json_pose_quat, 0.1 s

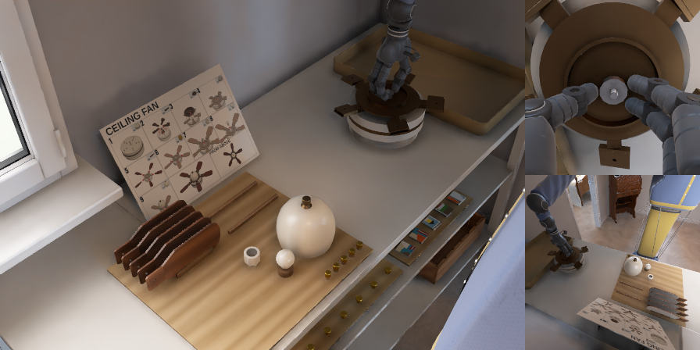R 803 -696 946, 1 4 -100, 19 98 4, 35, tips 0 -29 177, 15 28 178, -15 28 178. Base. Camera -21 677 1996, 53 -53 -66, -72 -69 -3
{"arm": {"position": [0.803, -0.696, 0.946], "rotation": [0.001, 0.094, 0.995, 0.021], "gripper": 0.035, "thumb": [0.000, -0.029, 0.177], "index": [0.015, 0.028, 0.178], "middle": [-0.015, 0.028, 0.178]}, "base": [0.000, 0.000, 0.000]}

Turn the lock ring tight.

{"arm": {"position": [0.804, -0.697, 0.946], "rotation": [-0.004, -0.113, 0.993, 0.021], "index": [0.015, 0.027, 0.178]}}
